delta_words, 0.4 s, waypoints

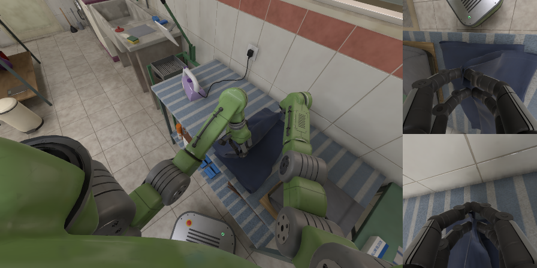R 475 623 588, 34 74 58, 56 33 -76, 0, tips 18 -2 146, 18 6 148, -18 15 145, -18 -2 146. L 165 569 300, 26 95 -17, -56 29 77, 0, tips 18 -3 144, 18 -19 144, -18 -3 146, -18 11 146. Base. Camera 1546, 0 83 55, 100 0 0

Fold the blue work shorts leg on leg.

R right 9 down 14 near 12 tipnear 1 tipright 1t500530479i500455464m500459474r500538468 L right 22 down 26 near 31 tipnear 3 cw 1t500477482i500538479m500540468r500458470 B500500500
